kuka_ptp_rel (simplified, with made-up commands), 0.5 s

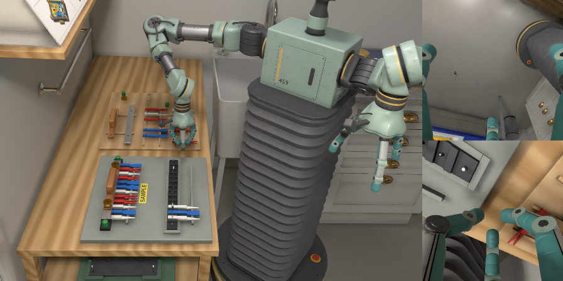R joints 85 73 -118 135 -136 79 4, 296 -323 873, -2 4 -100, -76 -65 -1, 24, tips 0 -21 147, 17 10 147, -18 10 146. L joints 131 46 -114 75 -112 130 -111, 511 366 1260, 0 0 -100, 0 -100 0, 142, tips 0 82 147, 71 -41 147, -71 -41 147. Torso joints 424. Base. Camera 1352 494 1818, -69 -45 -57, -59 81 7

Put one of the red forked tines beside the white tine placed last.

R: PTP_REL {A1 -4.47, A2 8.75, A3 -2.96, A4 2.23, A5 -7.81, A6 -3.13, A7 -2.66}
R: GRIP(24.8)
L: PTP_REL {A1 -0.19, A2 -0.19, A3 -0.05, A4 -0.39, A5 0.03, A6 -0.06, A7 -0.18}
